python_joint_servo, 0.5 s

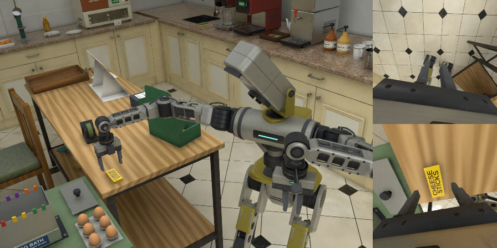R joints 115 96 -116 65 -92 88 -99, 278 -685 872, 1 0 -100, -93 37 -1, 79. L joints 110 49 -83 113 -69 104 -102, 372 185 1052, 1 0 -100, 18 -98 0, 26. Torso joints 352. Base. Camera 1188 442 1781, -71 -53 -46, -56 82 -8
right.servo_j([2.006, 1.682, -2.021, 1.136, -1.606, 1.529, -1.723])
right.gripper.move(0.079)
left.servo_j([1.927, 0.853, -1.456, 1.970, -1.206, 1.822, -1.788])
left.gripper.move(0.026)
torso.move(0.352)
base.move(0.000, 0.000, 0.000)

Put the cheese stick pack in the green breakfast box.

right.servo_j([1.960, 1.672, -2.075, 1.131, -1.556, 1.443, -1.720])
